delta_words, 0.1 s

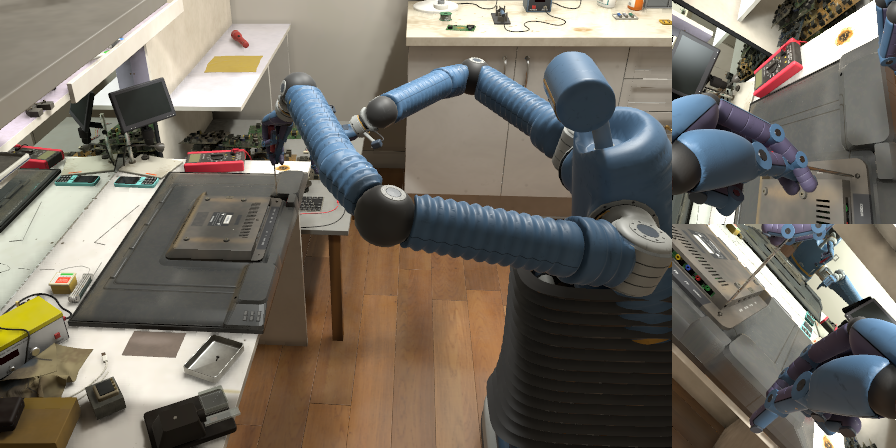R -61 865 1712, -35 94 -1, -94 -35 -4, 1, tips 16 30 144, 15 57 142, 6 35 82, -9 31 70. L -173 769 1592, -15 98 -11, 52 -2 -85, 0, tips 17 -54 142, 24 -36 140, 5 -46 143, -9 -36 58. Camera 952, -1 52 85, 100 3 0

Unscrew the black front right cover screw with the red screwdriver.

R down 1 open 1t499496500i500500500m500500500r500500499 L left 10 down 2 near 3 tipaway 1 cw 23t501478492i494509495m499520489r500500501
